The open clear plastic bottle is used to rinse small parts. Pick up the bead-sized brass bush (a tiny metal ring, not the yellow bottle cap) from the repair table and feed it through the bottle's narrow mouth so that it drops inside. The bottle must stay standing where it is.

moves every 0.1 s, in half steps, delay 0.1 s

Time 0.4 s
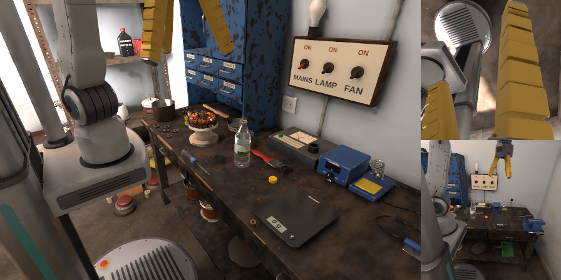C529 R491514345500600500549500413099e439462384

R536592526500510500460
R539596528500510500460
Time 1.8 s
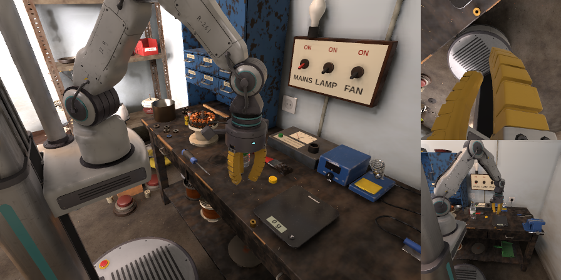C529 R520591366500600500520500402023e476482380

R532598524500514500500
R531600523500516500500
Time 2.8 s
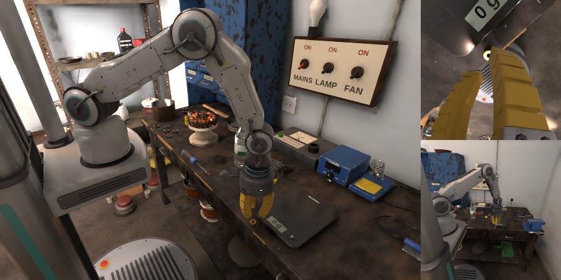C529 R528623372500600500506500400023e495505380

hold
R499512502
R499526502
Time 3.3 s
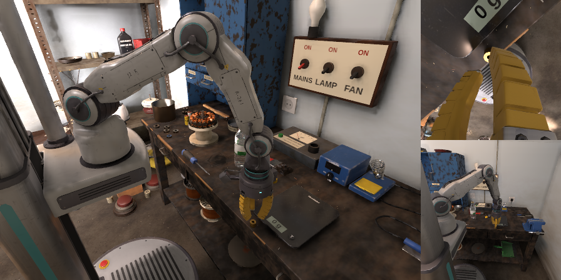C529 R528626372500600500506500400023e496507380

R498534503
R499528502
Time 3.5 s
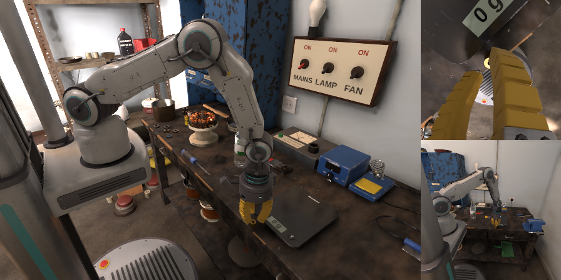C529 R528631372500600500506500400023e498512379

R500520500
R500514500
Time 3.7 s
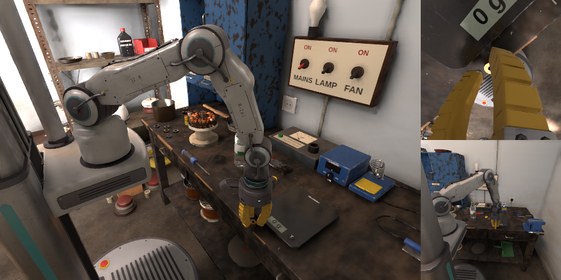C529 R528633373500600500506500400023e498513379

R500506500
R500502500
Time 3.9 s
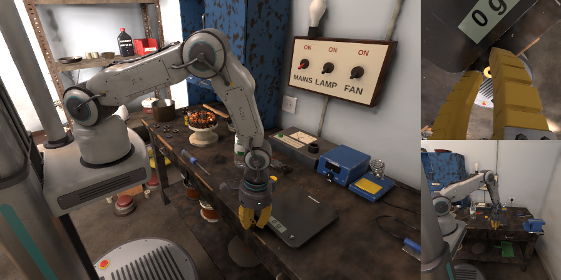C529 R528635373500600500506500400023e499515379

hold
hold
hold
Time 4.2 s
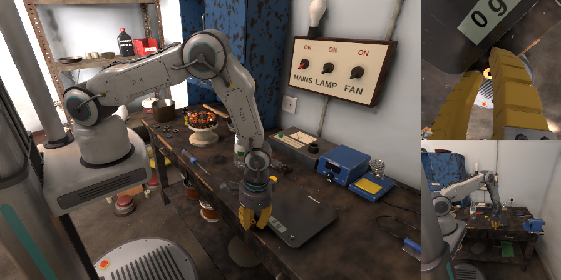C529 R528635372500600500506500400023e499515379

R499500502500500500495
R501502503500500500487
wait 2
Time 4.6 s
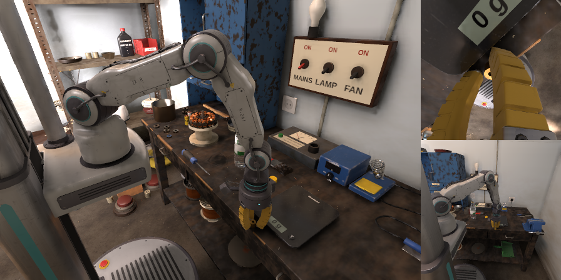C529 R528636373500600500506500400023e499515379

hold
hold
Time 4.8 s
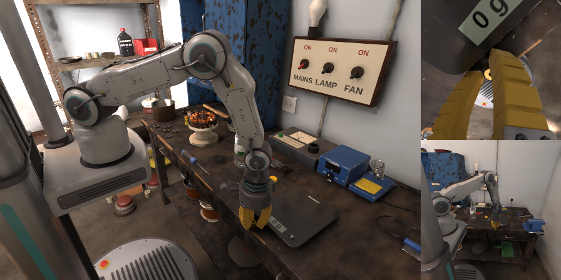C529 R528636373500600500506500400017e499515379

hold
R500500500
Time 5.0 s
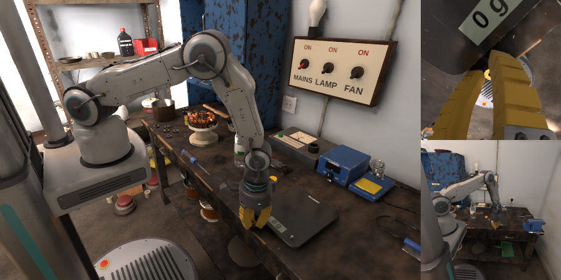C529 R528636373500600500506500400016e499515379

hold
R500500500500500500495
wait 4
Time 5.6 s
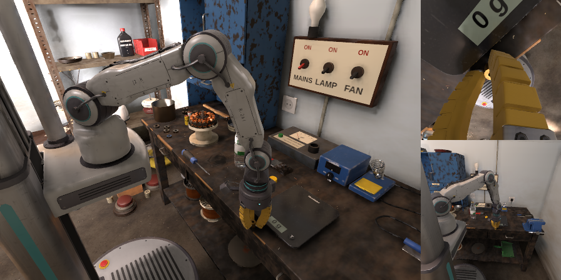C529 R528636373500600500506500400016e499515379

hold
hold
R499480504500498500500
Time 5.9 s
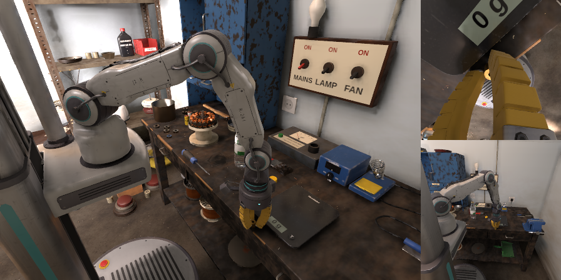C529 R528636373500600500506500400016e499515379

R500458512500496500500
R501436532500492500500
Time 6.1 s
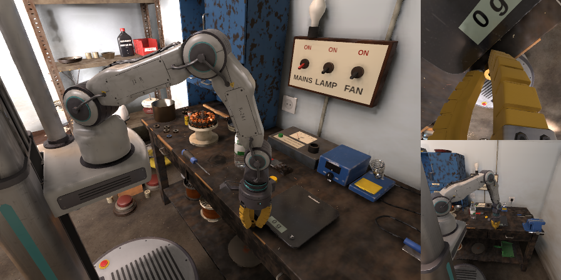C529 R528634373500600500506500400016e499514379

R500424550500488500500
R500422565500484500500
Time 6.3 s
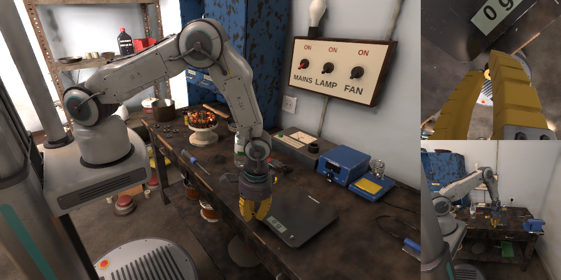C529 R528625378501600500511500401016e495504385

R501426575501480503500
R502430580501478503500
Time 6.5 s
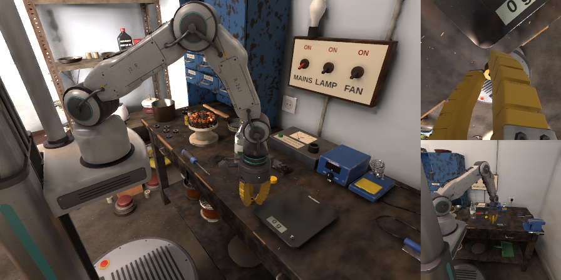C529 R528616385501600500517500401016e492498391

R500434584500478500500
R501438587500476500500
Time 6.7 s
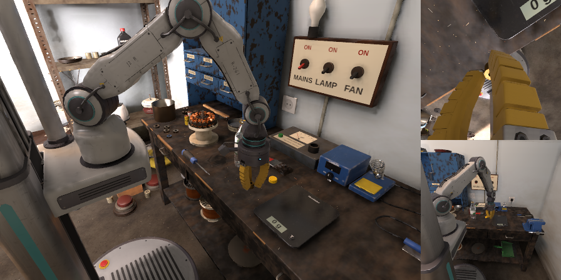C529 R528610392500600500524500403016e490495394

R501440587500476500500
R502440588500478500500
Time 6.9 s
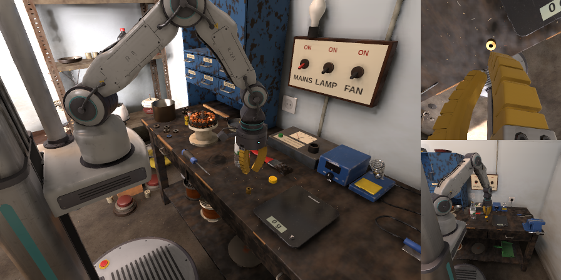C529 R528603402500600500532500405011e487490400

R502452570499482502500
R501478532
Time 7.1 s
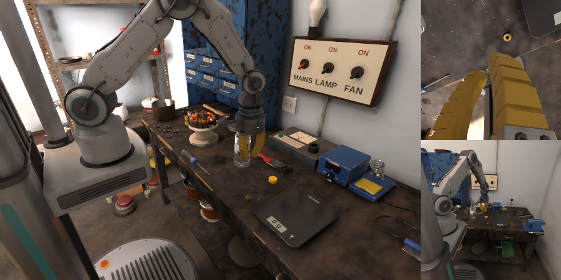C529 R528595414501600500542500409011e482486407

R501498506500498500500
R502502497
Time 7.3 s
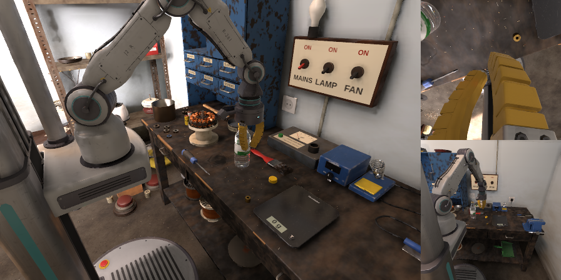C529 R528594416500600500544500410011e482486407

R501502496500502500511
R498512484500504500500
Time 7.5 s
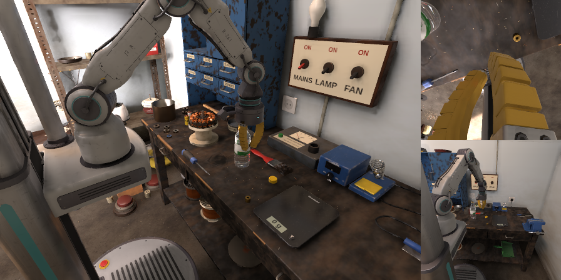C529 R528594416500600500544500410011e482486407

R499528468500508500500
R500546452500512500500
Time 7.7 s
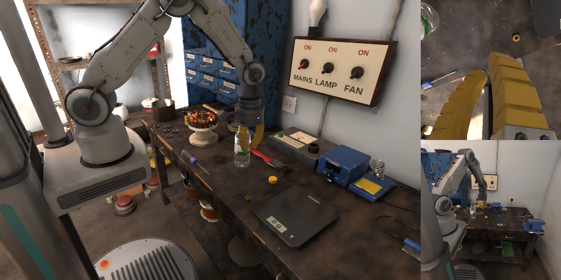C529 R528595414500600500543500410011e482486407

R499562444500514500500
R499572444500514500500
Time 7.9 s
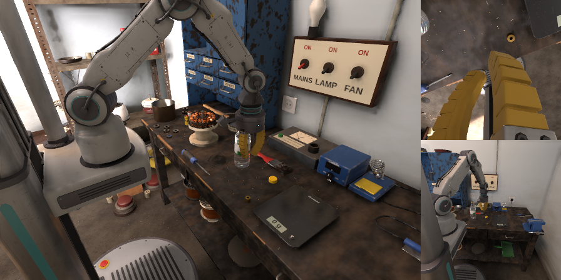C529 R528602408500600500538500407022e487491402

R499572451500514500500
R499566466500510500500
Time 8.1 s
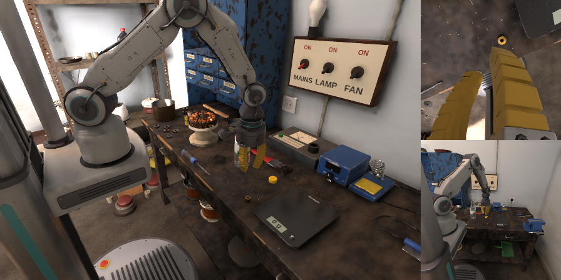C529 R528608403500600500534500406024e489493401

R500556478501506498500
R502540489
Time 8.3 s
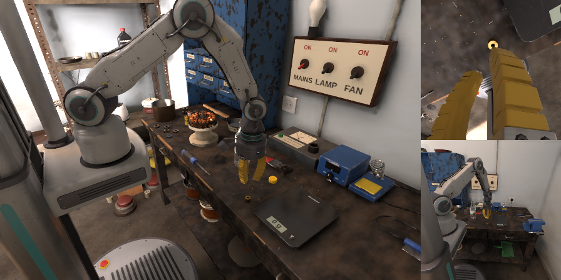C529 R528617398499600500529500404024e494500397

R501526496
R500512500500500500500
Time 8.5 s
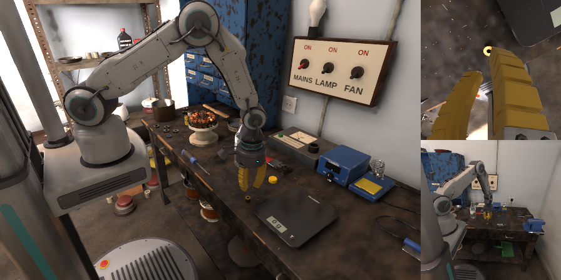C529 R528620397500600500529500404024e495502397

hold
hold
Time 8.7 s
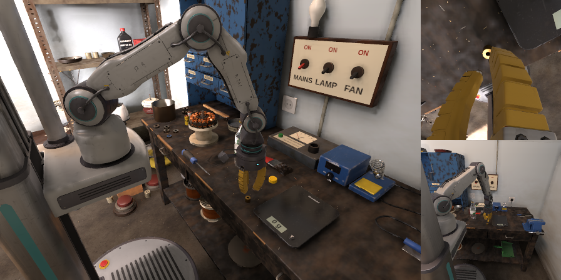C529 R528622397500600500528500404024e495503397

hold
hold
R499514502
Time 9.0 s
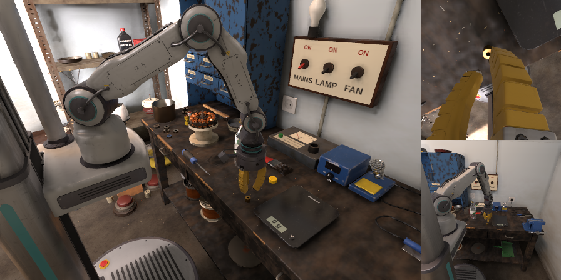C529 R528622397500600500528500404024e495503397

R499530504
R499538504500498500500
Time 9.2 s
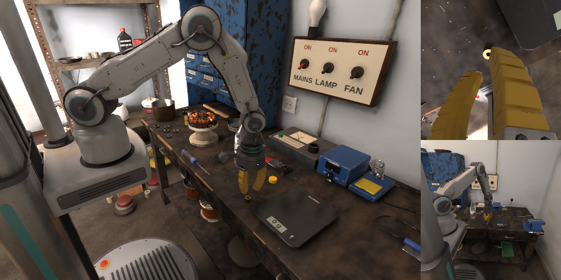C529 R528624398500600500528500404024e497506398

R501540503
R500536500
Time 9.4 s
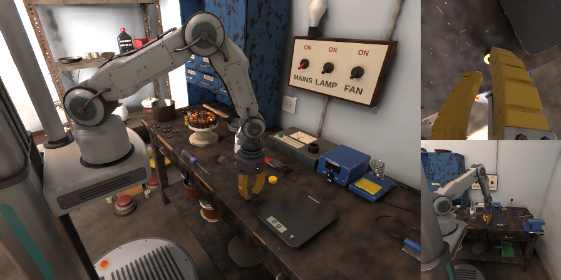C529 R528628398500600500529500404024e499509398

R500530500
R500522500
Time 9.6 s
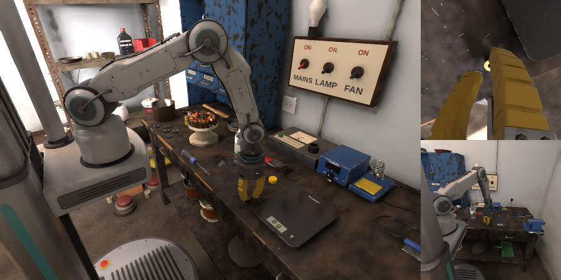C529 R528632398500600500529500404024e499511398

R500516500
hold
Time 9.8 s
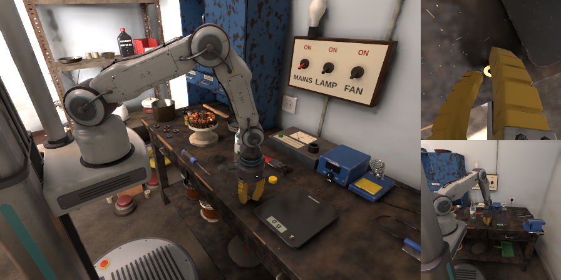C529 R528635398500600500529500404024e500514398

R500502500
hold
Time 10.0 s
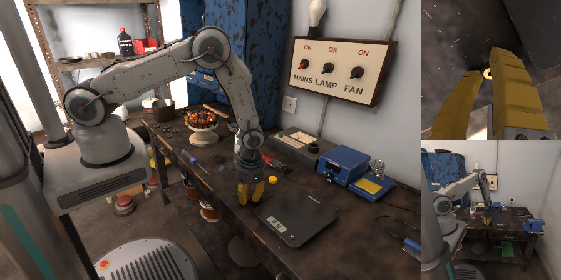C529 R528635398500600500529500404024e501514398

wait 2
R500500500500500500494
R499500502500500500486
hold
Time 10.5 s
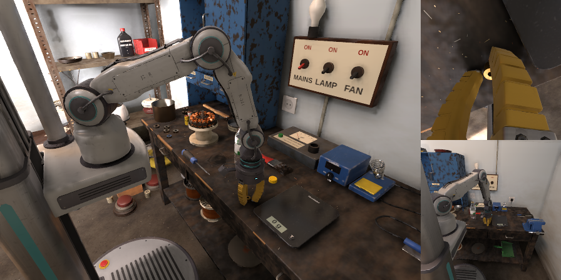C529 R528635398500600500529500404024e501514398

hold
hold
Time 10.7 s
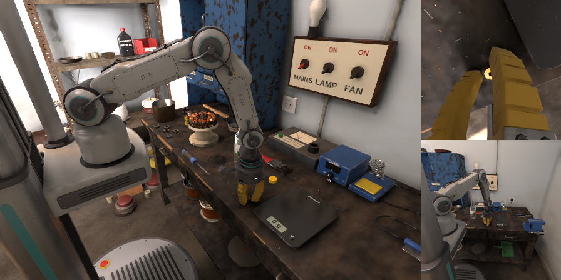C529 R528635398500600500529500404019e501514398

hold
hold
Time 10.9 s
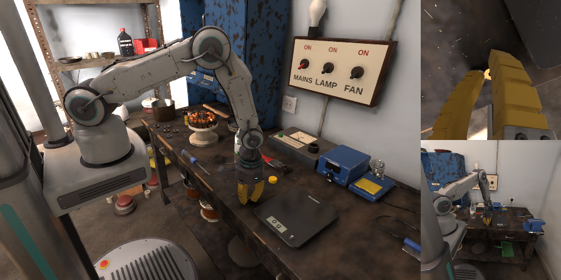C529 R528635398500600500529500404016e501514398

hold
hold
R501484503500500500495
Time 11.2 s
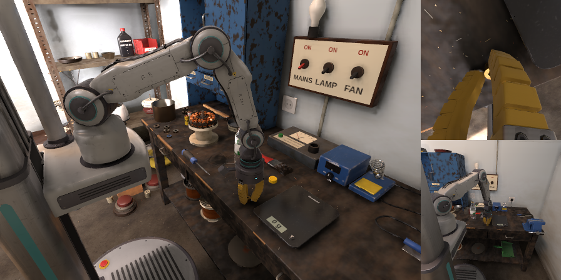C529 R528635398500600500529500404016e500514398

R502462508500498500500
R500438522500494500500
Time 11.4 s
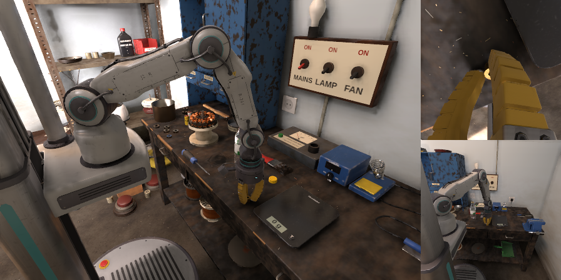C529 R528633399500600500529500404016e499510399

R500424533500490500500
R501418546500488500500
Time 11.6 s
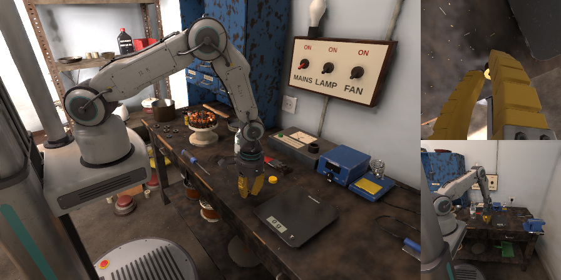C529 R528628401500600500531500405016e498507400

R501420556499486502500
R503422562499484502500
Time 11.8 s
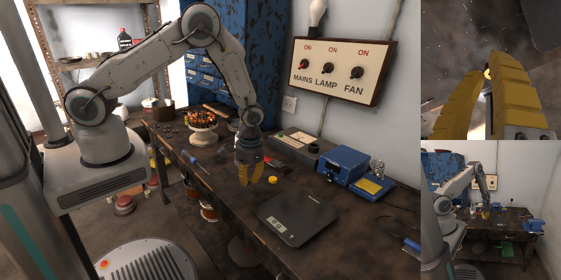C529 R528618406501600500536500407016e494500403

R503424564500482500500
R502426566500482500500
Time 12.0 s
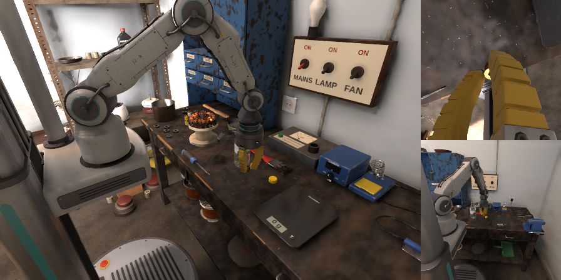C529 R528607414500600500543500410016e487492409

R502426566500484500500
R503428569500484500500
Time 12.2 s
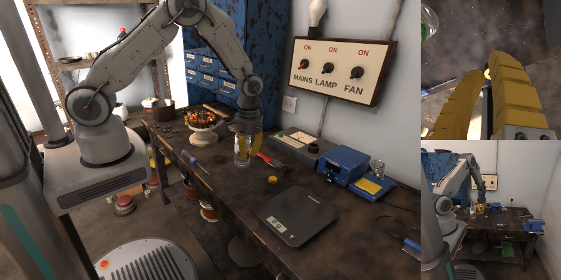C529 R528601420500600500548500412016e485490411

R503430569499482502500
R503432569499482502500
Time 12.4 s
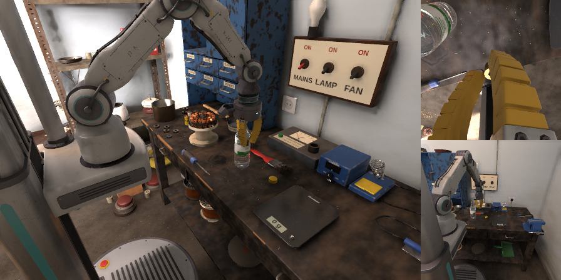C529 R528591430500600500555500416016e480486416

R504434567500484500500
R503446564500486500500
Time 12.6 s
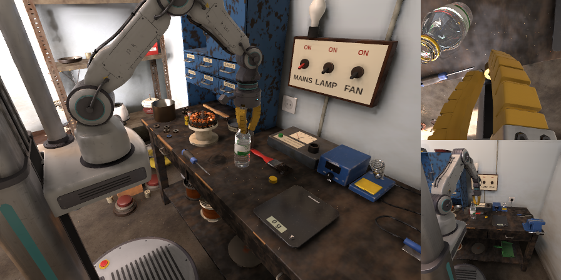C529 R529585436500600500559500419016e478485417

R503460562500486500500
R503482554500488500500
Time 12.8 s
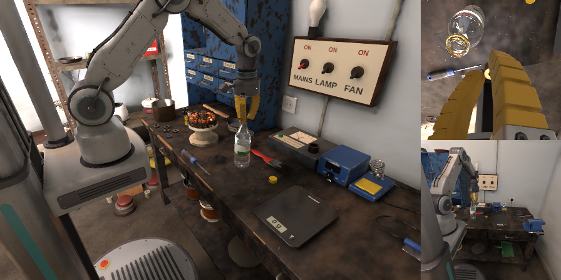C529 R529578445500600500564500423016e476485422

R502500544500490500500
R502512530500494500500
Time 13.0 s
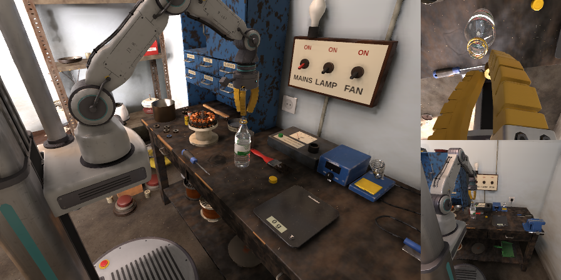C529 R529576449500600500567500426016e476485423

R501514517501496498500
R500508507501498498500
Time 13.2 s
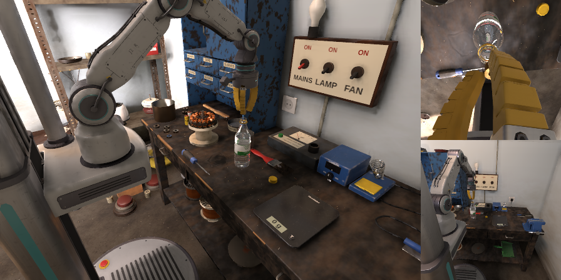C529 R529578454500600500569500428016e477487426

hold
R501500498
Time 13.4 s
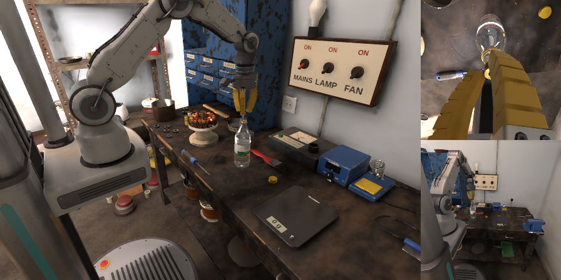C529 R529579454500600500570500428016e477487426

hold
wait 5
R499504497
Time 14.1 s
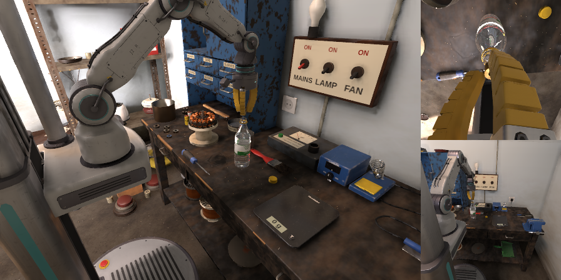C529 R529579454500600500570500428016e477487426

R499510497
R501510498
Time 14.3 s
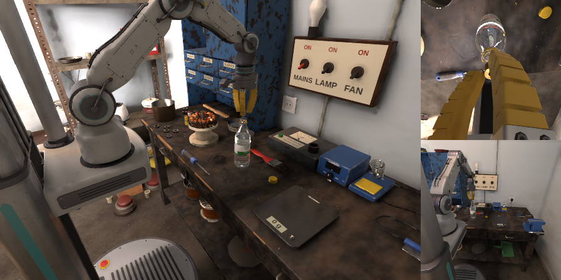C529 R529579454500600500570500428016e477488426

R501508498
R501506498
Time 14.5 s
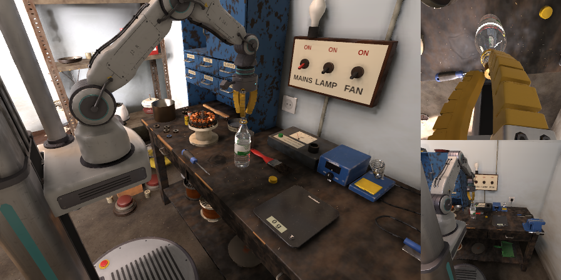C529 R529581454500600500570500428016e478488426

R498506499
R498506499
